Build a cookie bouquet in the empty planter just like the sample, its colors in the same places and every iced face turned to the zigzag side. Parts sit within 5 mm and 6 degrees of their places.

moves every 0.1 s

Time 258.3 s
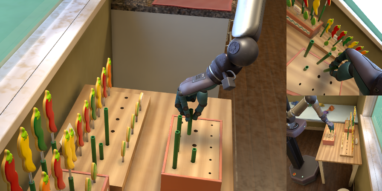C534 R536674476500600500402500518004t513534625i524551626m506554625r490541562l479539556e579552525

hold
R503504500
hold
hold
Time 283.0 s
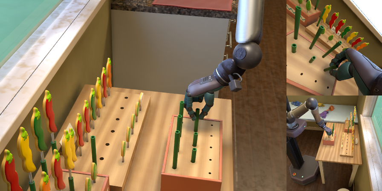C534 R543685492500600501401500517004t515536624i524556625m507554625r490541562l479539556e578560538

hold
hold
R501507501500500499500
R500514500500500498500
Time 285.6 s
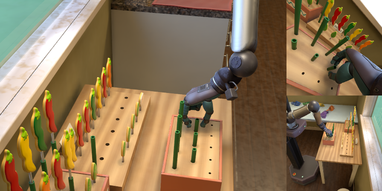C534 R543691492503600500401502517025t516526624i524567626m507567625r490541566l478539559e574566538

R501458500500499500500
R500448500500497500500e536450497
R499439499500495500500e547443496
R497435498500493500500
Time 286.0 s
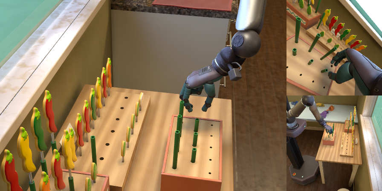C534 R542674491503600501401502514025t516526624i524567626m507567625r490541566l478539559e584551537

R494433496500491501500
R487435493500490501500
R478440489500490500500e546465486
R466454483499490500500e521484492
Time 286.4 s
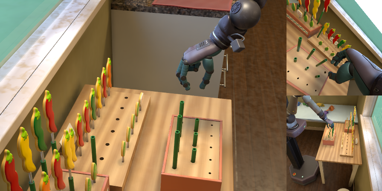C534 R538654489502600502400502503025t516526624i524567626m507567625r490541566l478539559e602535532

R455475478499490500500
R448496475499490501500
R444511474500491501500
R443518473500491501500
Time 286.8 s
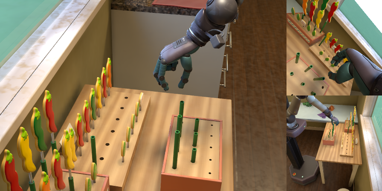C534 R523652482502600501400502494025t516526624i524567626m507567625r490541566l478539559e596539532

R443521473500491501500
R444523473499491501500
R444523474500490501500
R444524474500490501500
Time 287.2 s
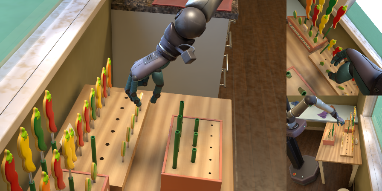C534 R504659474502600501401502484025t516526624i524567626m507567625r490541566l478539559e580553531

R443523473500490501500
R443523473499491501500
R443523473499491501500
R447522475499491501500
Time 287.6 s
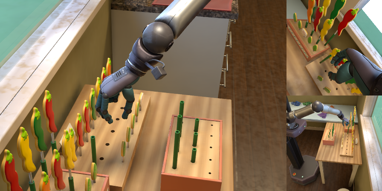C534 R483667464501600500404501472025t516526624i524567626m507567625r490541566l478539559e568571528

R454520479500492501500
R464516484500494501500
R474511488500496501500
R484507493
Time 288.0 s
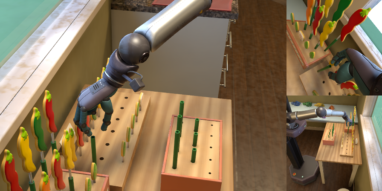C534 R471672458501600501406501465025t516526624i524567626m507567625r490541566l478539559e561587522

R492503496
hold
hold
hold
hold
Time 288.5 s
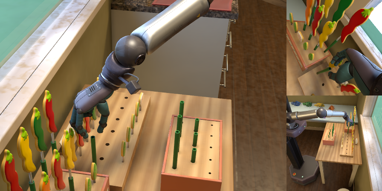C534 R469673458500600500406501465025t516526624i524567626m507567625r490541566l478539559e561590521

R501507501
R500516501500500501500
R499526501
R499531500
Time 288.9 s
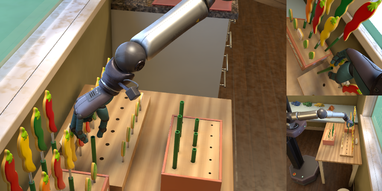C534 R469678458500600501406500465025t516526624i524567626m507567625r490541566l478539559e560593520

R500530500
R501524500
R502517501
R502510501
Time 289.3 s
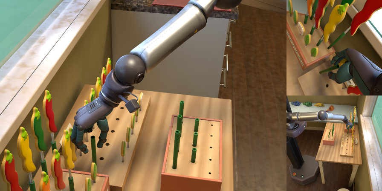C534 R468686458500600500406500465025t516526624i524567626m507567625r490541566l478539559e559598518

hold
hold
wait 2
Rt499505500i500495500m500495500
hold
